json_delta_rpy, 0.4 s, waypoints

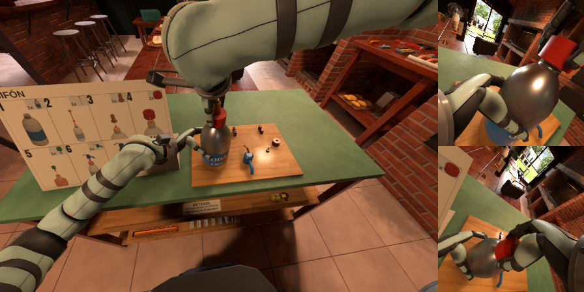R 500 -51 233, 0 0 -100, 90 -43 0, 40, tips 10 11 104, 20 61 105, 6 66 105. L 507 -47 123, -23 -93 -30, -97 23 5, 81, tips 3 11 102, 21 -84 105, 6 -86 106. Base. Camera 205 -13 465, 64 -12 -76, -14 -99 4

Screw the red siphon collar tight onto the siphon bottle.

{"right": {"position": {"x": -0.1, "y": -0.4, "z": -0.1}, "rotation": {"roll": -0.1, "pitch": 0.0, "yaw": -2.5}, "grip": 0.00, "thumb": {"thumb_x": 14.9, "thumb_y": 40.0, "thumb_z": -14.0}, "index": {"index_x": -2.7, "index_y": -16.3, "index_z": -4.2}, "middle": {"middle_x": -1.6, "middle_y": -20.4, "middle_z": -6.5}}, "left": {"position": {"x": -0.2, "y": 0.5, "z": 0.6}, "rotation": {"roll": 0.0, "pitch": 0.0, "yaw": -0.1}, "grip": 0.83, "thumb": {"thumb_x": -1.6, "thumb_y": -34.0, "thumb_z": 1.0}, "index": {"index_x": -3.0, "index_y": 32.0, "index_z": 0.0}, "middle": {"middle_x": -0.3, "middle_y": 17.4, "middle_z": -0.2}}}
